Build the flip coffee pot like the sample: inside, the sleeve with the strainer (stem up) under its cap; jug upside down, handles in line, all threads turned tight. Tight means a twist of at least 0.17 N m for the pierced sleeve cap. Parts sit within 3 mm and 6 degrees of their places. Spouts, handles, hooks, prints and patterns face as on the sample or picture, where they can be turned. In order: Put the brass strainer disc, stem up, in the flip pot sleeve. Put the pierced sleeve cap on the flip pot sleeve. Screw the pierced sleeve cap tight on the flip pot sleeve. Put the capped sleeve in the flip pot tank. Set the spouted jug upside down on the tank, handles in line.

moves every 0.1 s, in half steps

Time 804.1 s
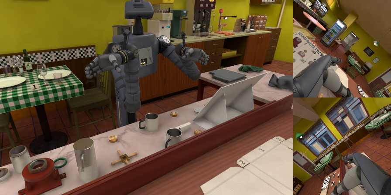C525 R457554428508523403401495491096t515488623i521606624m504606625r487607622l472604602e478624494 L562561506470512405405506531096t515512623i521394624m504394625r487393622l472396602e587616601

hold
R500496500 L500496500
R500484500e500484500 L500484500e500484500
R500468500e499468502 L500468500e499468502
R499454502e500456500 L499454502e501456498
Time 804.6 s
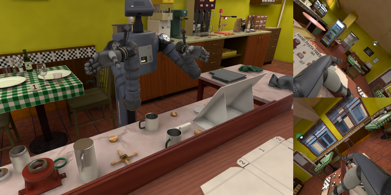C525 R457550428508523403401494491096t515488623i521606624m504606625r487607622l472604602e478620493 L562557506470511405405506531096t515512623i521394624m504394625r487393622l472396602e588613601

R499446502e505448491 L499446502e502452492
R500450500e503452495 L500450500e501454494
R500456500e501456498 L501456498e501456498
R500462500e499460502 L500462500e499460502
R499460502e499460502 L499460502e500460500
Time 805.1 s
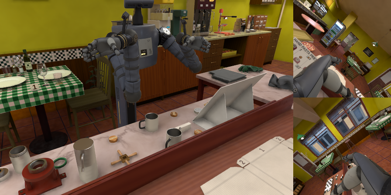C525 R457537428507523403401495491096t515488623i521606624m504606625r487607622l472604602e479608492 L562544506470512405405506531096t515512623i521394624m504394625r487393622l472396602e588600600

R500458500e500460500 L499458502e500458500
R500458500e500458500 L500458500e500458500
R500462500e498462504 L500462500e498462504
R500474500e493472512 L500474500e496468511
R500488500 L500488500
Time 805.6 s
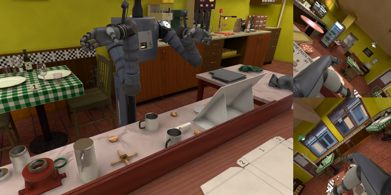C525 R457528428507523403401495491096t515488623i521606624m504606625r487607622l472604602e478597493 L562534506470512405405506531096t515512623i521394624m504394625r487393622l472396602e588590601

hold
hold
hold
hold
hold
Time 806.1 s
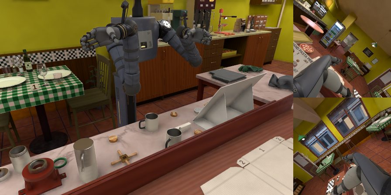C525 R457527428508523403401495491096t515488623i521606624m504606625r487607622l472604602e478597493 L562534505470512405405506531096t515512623i521394624m504394625r487393622l472396602e587590601

Li499500500m500507500r500502500
Li497500500m500533494r500520501l501508504
R500500500 Li495500500m501555473r501551487l503537506
Lm502549457r502561457l507561486
Li497500500m502526462r502540448l506552460
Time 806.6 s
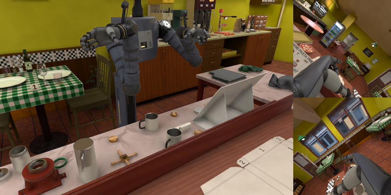C525 R457527428507523403401495491096t515488623i521606624m504606625r487607622l472604602e478597493 L562534506470512405405506531075t515512623i517396624m505449598r488447605l475437606e587589601

Lm501507480r502513464l504525456
Lm500502493r501501488l500503472
Lm500500495r500500498l500499493
R496504498t500504501i500496501m500496500r500496500l500497502 L504496502t500496501i500508501m500500496r500500496l500499496
R482522490500502500500m500495500r500495500e456518501 L522480510505504496500t500488501i500516501
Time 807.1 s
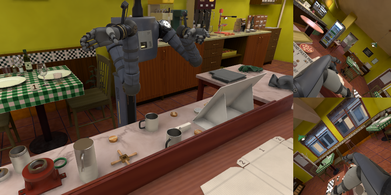C525 R457528428508523403401495491096t515489623i521604625m504605625r487605622l472604603e478597494 L562534506470512405405506531069t515511623i515398625m506456575r490460569l479461562e588589601

R467544482500504500500t500504501i500493501m500495500r500495500l500497502e431534510 L544464520511508492500t500487501i500515501
R451564473498506499500t500505500m500495500r500495500l500496502e433544531 L566454529516510488500t500487500i500513500
R442576468499508497500t500506501i500498500m500499500e442546548 L577460538518512487500t500488500i500513500
R441580470501510498500t500518502i500493501m500496500e440542551 L576498549519514486500t500487500i500512500
R440580472500510500500t500505501i500498500m500498500e434536550 L566544550519514486500t500488500i500512500
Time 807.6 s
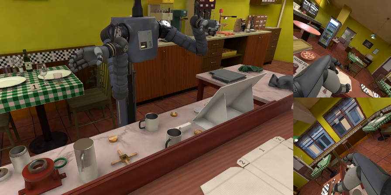C525 R444545421502523403400496497082t515500625i521596626m504599625r488598622l472598605e460608502 L579527514463528412410511541036t515490624i515422625m506456575r490460566l478461560e601574618

R438580472498508499500t500512501i500494501m500495500e426530548 L552574547518514487500t500489500i500511500
R437582474498508499500t500491498i500504499m499500500e434524550 L541584541518514487500t500491500i500505500
R435584478501508498500m500501500 L534592534519514486500t500491500i500504500
R436584483501508498500 L530594533519514486500t500492499i501511498m500500499r500499499l500500499
R436584488500510500500e456512547 L527598531519514486500t500499500i500502500m501500500r500499500l501500500
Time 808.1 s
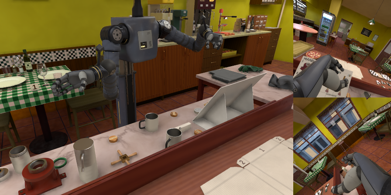C525 R425569414494522403400497505085t515497624i521597625m504597625r488598622l472598606e445615516 L590553526457550425418514556012t515474624i516437625m506457574r490460565l478461559e598571646

R437586490500510500500t500499500e442506543 L524598531519514486500t500494499i500506499m500500499
R434584491501508498500e448504540 L519598528519514486500t500500501i499496501m500500501r500500501
R433584493499508497500e468504537 L515598527519514486500
R436584497499510497500e481504535 L516600525519514486500t500502500
R436584499500510500500e465498531 L514602524519514486500
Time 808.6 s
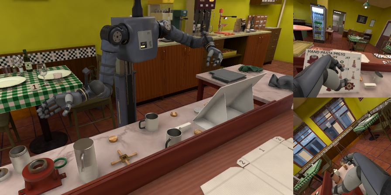C525 R407592412486522403401498514086t515496624i521598625m504597625r488598622l472598606e433616527 L595581534456568441429513569014t515474624i515433626m506457575r490460566l479461560e595567659

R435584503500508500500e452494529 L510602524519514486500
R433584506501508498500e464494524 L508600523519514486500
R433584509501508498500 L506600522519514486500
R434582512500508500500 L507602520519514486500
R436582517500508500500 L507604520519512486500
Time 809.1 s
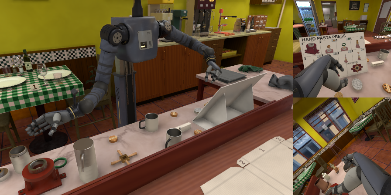C525 R389615415479521405402498521086t515496624i521598625m504597625r488598622l472598606e426615533 L598609541459582460440508579014t515474624i515433626m506457575r490460566l479461560e593569660

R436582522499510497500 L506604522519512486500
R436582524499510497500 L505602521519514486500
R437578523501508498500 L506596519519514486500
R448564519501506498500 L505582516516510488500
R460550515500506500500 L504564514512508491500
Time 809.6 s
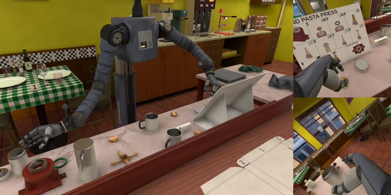C525 R373635420473521406404500528086t515496624i521598625m504597625r488598622l472598606e423615535 L599635547466592479450501586014t515474624i515433626m506457575r490460566l479461560e591575656

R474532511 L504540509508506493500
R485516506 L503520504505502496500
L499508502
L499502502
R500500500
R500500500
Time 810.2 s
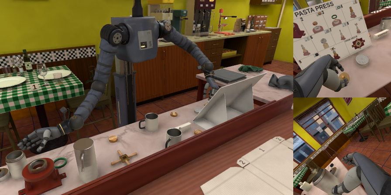C525 R370638421472521406404500529086t515496624i521598625m504597625r488598622l472598606e423614535 L600639548468593482451500587014t515474624i515433626m506457575r490460566l479461560e591577655

hold
hold
R506500472 L511518497
R514502441 L519536494t500497500i500505500
R509506421 L515540494t500496500
R497508418t500505500i500495500m500496500r500496500 L504530497t500496500i501506500
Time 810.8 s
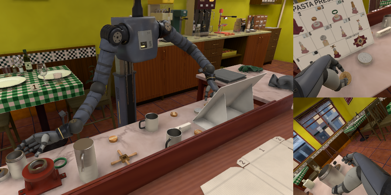C525 R372639411472521406404499529086t515496624i521598625m504597625r488598622l472598606e424613524 L602645547468593482451500587010t515472624i515437626m506457575r490460566l479461560e590579653

R489504437t500513500i500487500m500488500r500488500l501493503 L499516502t500496500i501506500
R489502462t500512500i500488500m500488500r500488500 Lt500497500i501506500
R494500483t500512500i500488500m500488500r500488500l500492503 Lt499497500i500506500
Rt500511500i500488500m500488500r500488500l500489501 Lt499497501i500506500
Rt500499500i500501500m500488500r500488500l500487501 Lt500499500i500503499
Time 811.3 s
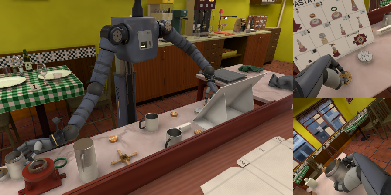C525 R369640401472521406404500529058t515509624i521583626m504582626r488581622l473587610e423609512 L602647547468593482451500587003t515468625i516444627m506457575r490460566l479461560e590580653

Rt500505500i500499500m500501500r500498500l500494500 Lt501494498i501507497m500500498r500500499l500500499
Rt501513499i500497499r500502500 Lt501488496i502512495m500500497r500500497l500500497
Rt501520499i500493500m500502499r500504500 Lt502483494i502511494m500500497
Rt501516499m500497499r500498499 Li502509495m500500497r500500497l501500497
Rt501515499i500490500m500494499r500497499l500498500 Li502511495m500500497r500500497
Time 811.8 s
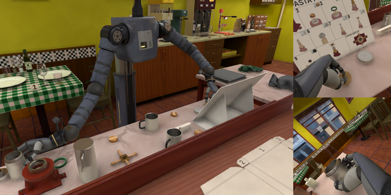C525 R369640401472521406404500529058t515511624i521584625m504584626r487581622l472580610e423609512 L602647547468593482451500587001t515468624i516447626m506456572r490460563l479461557e590580653

R502496501t500514499i500489499m500493499 L498496499500502500500t502487496i502513495m500500497r500500497l501499498
R508478502500496500500m500494499e492504518 L496472495i502514494m500500497r500500497l500500498
R518456508500490500500e490510538 L488448489500506500500
R544454520500478500500e490516563 L464436474500512500500m500500497r500500497l500500498
R568464530500468500500e487516582 L442438457500518500500
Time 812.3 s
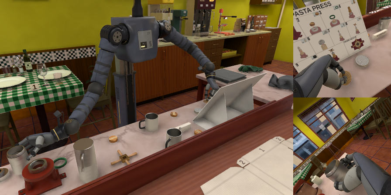C525 R373634402477522405403500524057t515510625i521582625m504582625r487579621l472579610e422612520 L600640546468593483454500589001t515466624i516445625m506456567r491460559l479461554e592578652

R579474534500464500500 L429444447500520500500i502513495m500500497r499499498l500499498
R580480533498462499500 L425446445500520500500
R582484534498462499500 L425448445500520500500
R582484534500462500500 L424448442499520502500m500499498r500499499l500499499
R581484535500460500500 L424448442499522502500
